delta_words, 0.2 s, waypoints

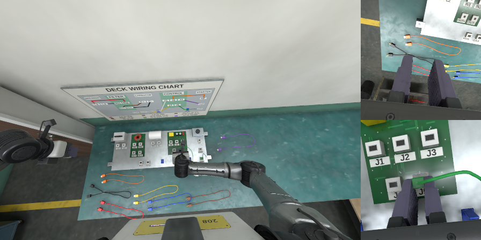R -1 791 89, -4 84 53, 100 0 7, 13. L -458 514 55, 0 100 0, 100 0 7, 24. Base. Head -4 69. Camera 852, 0 93 36, 100 0 0

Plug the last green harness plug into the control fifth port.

R down 5 tipaway 0 close 13 L right 0 B500500500
